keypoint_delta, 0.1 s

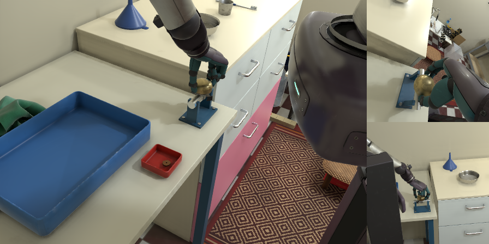R 88 489 809, 0 100 0, 71 0 70, 50, tips 14 13 124, 24 78 125, 6 77 125, -10 40 65, -21 39 59. Camera 1373, 4 61 79, 100 -7 0

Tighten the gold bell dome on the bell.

R499499500496500537501500465t503529494i499487498m499489497r500500497l500500498
